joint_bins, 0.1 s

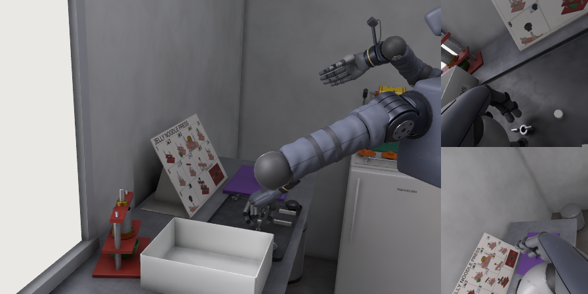R joints 95 12 -64 122 47 -99 162, 458 109 504, 38 84 -38, 81 -50 -30, 96, tips 15 -12 123, 21 106 124, 4 106 125, -13 107 122, -28 104 102. L joints 24 68 -59 123 21 -93 117, 392 379 43, 0 0 -100, -49 -87 0, 31, tips 15 -24 124, 24 -70 125, 6 -70 125, -10 -40 66, -22 -39 59. Torso joints 848. Base. Camera -732 1150 711, 84 -46 -30, -47 -88 4

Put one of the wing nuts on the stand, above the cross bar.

128 128 128 128 128 128 128 255 128 128 128 128 128 128 128 128 128 128 128 128 128 128 128 130 127 123 125 126 131 130 81 128 128 128 128 128 128 128 128 128 128 128 128 128 128 128 128 128 128 128
